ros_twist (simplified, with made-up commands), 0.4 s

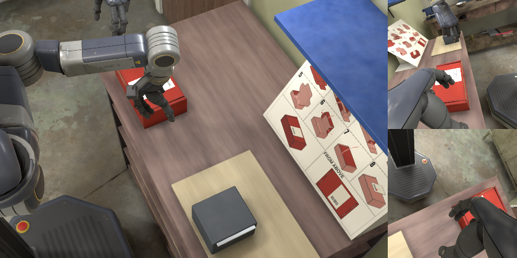R 422 -32 935, 21 -36 -91, -47 78 -42, 60, tips 15 10 125, 24 84 126, 6 84 125, -10 40 66, -22 39 60. L 417 314 936, -31 -16 -94, -28 96 -7, 80, tips 15 1 124, 24 -94 125, 6 -95 125, -9 -40 66, -21 -39 60. Base. Camera 210 -648 1878, 24 48 -84, 90 -45 0

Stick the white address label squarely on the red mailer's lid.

finished: true
